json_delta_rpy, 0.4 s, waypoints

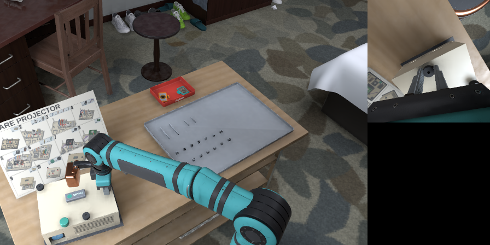R 573 22 115, 0 0 -100, -65 76 0, 25. Camera -11 498 1216, 35 -60 -72, -83 -55 6

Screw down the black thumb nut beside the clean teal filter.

{"arm": {"position": {"x": -0.1, "y": 0.3, "z": -0.2}, "rotation": {"roll": 0.2, "pitch": 0.4, "yaw": -58.7}, "grip": 0.10}}
